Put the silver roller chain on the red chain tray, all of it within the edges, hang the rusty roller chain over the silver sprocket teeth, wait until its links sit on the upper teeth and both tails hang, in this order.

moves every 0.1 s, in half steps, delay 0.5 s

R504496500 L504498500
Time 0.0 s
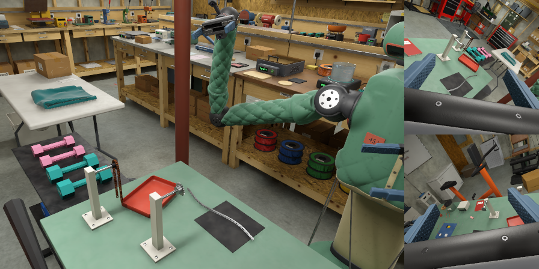C527 R504536504467515407410526535110e525646593 L592586384403510523518467593110e730654315

hold
R504498498
R503500492500500498500
R503502486502498496500e495502492
R502504480501498494500e493500489
R501508474501498492500e492502485
R501510470503498490500e490500485
R502512464503496490500e490498483
R504514457503496488500e488500481
R503516453505496485500e486498477
R505520447504496483500e485496475
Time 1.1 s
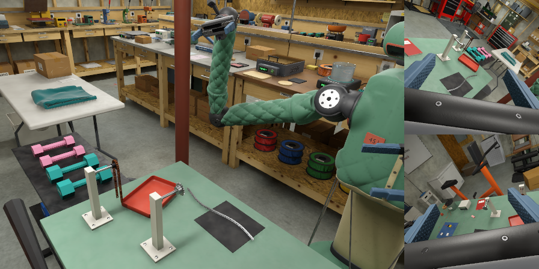C527 R504537501469516406411528535110e524646591 L592586384403510523518467593110e730654315

R506522443504496483500e485496473
R508526437506496481500e483496470
R509526433508496481500e480492466
R513528428508498479500e480490464
R517530426510498479500e478490460
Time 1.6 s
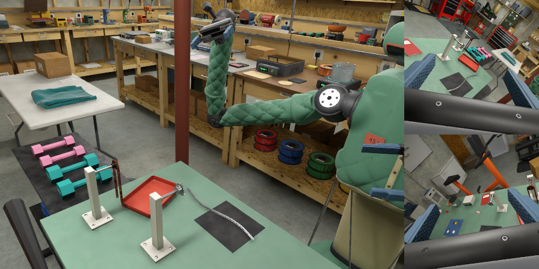C527 R504541491474523406413537533110e520645587 L592586384403510523518467593110e729654315

R518532424510498479500e478488460
R520534422512498479500e478486462
R524538419514498478500e478484458
R528538419514498478500e477482456
R532542416516500478500e477482454
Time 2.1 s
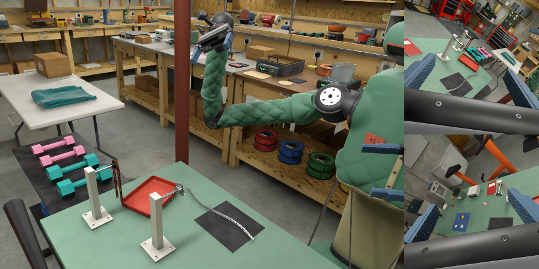C527 R505548475481531407419549533110e517643581 L592586384403510523518467593110e729654315

R534544418516502478500e479478454
R538548418518502478500e479476452
R538550422520504480500e479474452
R542554421522506482500e477470450
R543554425522506484500e479468450
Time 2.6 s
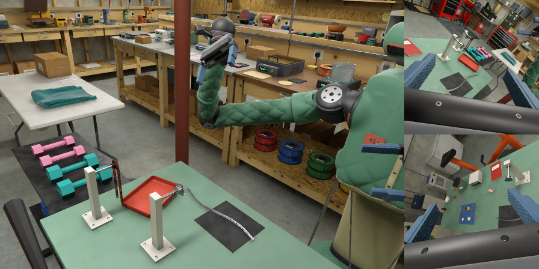C527 R510559452490546412431560539110e510637569 L592586384403510523518467593110e729654315

R543558429522508484500e481466452
R542558435522510484500e483460453
R542562441523512486500e484462459
R543564445525514489500e483460455
R539566452525516491500e486456457
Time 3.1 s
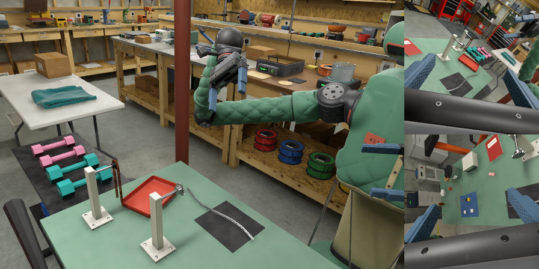C527 R520574431497562422444564553110e504629557 L592586384403510523518467593110e729654315

R536568458525518491500e488454459
R533572465525518493500e490456459
R527570471526518495500e490454463
R522570478526520497500e492450463
R517568486524524502500e494446464
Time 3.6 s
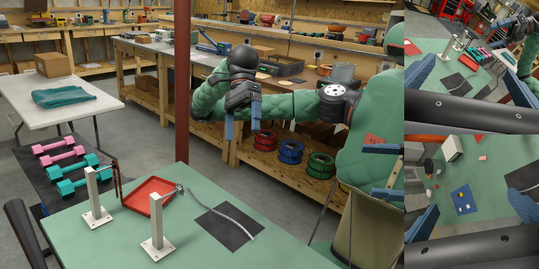C527 R530590415498578437458556571110e500617547 L592586384403510523518467593110e729654315

R514568495522524504500e495446470
R508566499522524504500e497448472
R501564506522526504500e499448472
R495560511521526506500e501448472
R492560517519526508500e502452478
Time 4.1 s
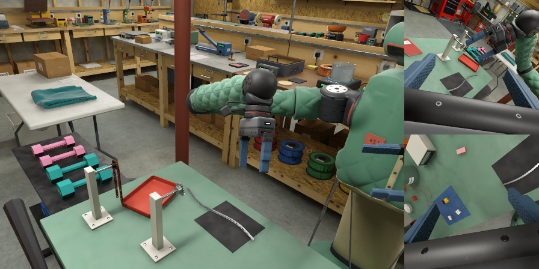C527 R536609407493590457474540588110e498604539 L592586383403510523518467592110e729654315

R486552522519524510500e502452480
R483550528517526512500e504450481
R479544530515526513500e505452485
R475540533515524513500e506452483
R473538535513524513500e507456485
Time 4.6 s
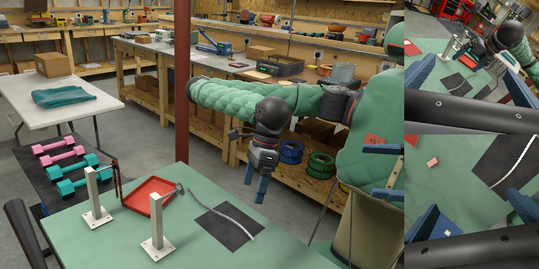C527 R537627408481596478494521598110e498590534 L592586383403510523518467592110e729654315

R474532537513524513500e505460489
R472528539511522513500e507462489
R470524537509520513500e507464491
R470520537509520513500e507466491
R472516537509520511500e507468489
